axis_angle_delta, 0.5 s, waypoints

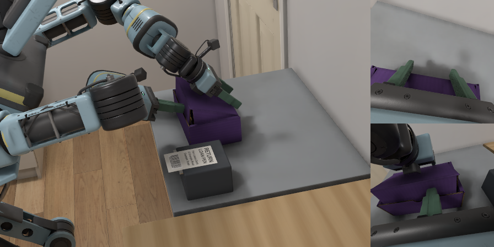R 544 -30 96, 91 8 -40, 9 -100 0, 0. L 694 14 80, 69 1 -72, 3 -100 1, 80. Base. Camera 423 -1382 854, 8 86 -51, 98 -16 -11

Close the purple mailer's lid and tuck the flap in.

right position: 1.7 -9.5 2.9; rotation: -0.08 0.50 0.86 8.5; gripper: 0.0
left position: -0.1 0.0 -0.1; rotation: 0.08 -1.00 0.00 7.4
base: 0.0 0.0 0.0
